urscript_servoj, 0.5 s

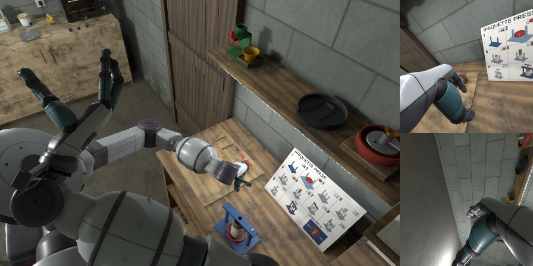R joints 123 31 -23 140 -128 83 6, 230 -14 1047, 1 80 60, 100 2 -5, 119, tips 21 -14 152, 30 130 154, 6 130 155. L joints 80 27 -76 98 33 -100 103, 753 38 187, 6 -8 -99, -78 -63 0, 31, tips 22 -22 153, 22 -94 155, 8 -54 92. Torso joints 541. Base. Camera 249 -516 1331, 31 61 -73, 89 -46 -1
servoj([2.1554, 0.5407, -0.3978, 2.4505, -2.2360, 1.4425, 0.1112]) # right
rq_move(0) # right
set_thumb([0.021, -0.014, 0.152]) # right
set_index([0.030, 0.130, 0.154]) # right
set_middle([0.006, 0.130, 0.155]) # right
servoj([1.4023, 0.4650, -1.3220, 1.7147, 0.5731, -1.7533, 1.8027]) # left
rq_move(189) # left
set_thumb([0.022, -0.022, 0.153]) # left
set_index([0.022, -0.094, 0.155]) # left
set_middle([0.008, -0.054, 0.092]) # left
set_torso([0.541])
set_base([0.000, 0.000, 0.0000])

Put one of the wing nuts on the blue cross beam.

servoj([2.1585, 0.5401, -0.3974, 2.4497, -2.2355, 1.4429, 0.1110]) # right
servoj([1.3725, 0.4460, -1.3026, 1.4322, 0.5512, -1.7640, 1.8977]) # left
set_thumb([0.022, -0.023, 0.153]) # left
set_index([0.021, -0.093, 0.155]) # left
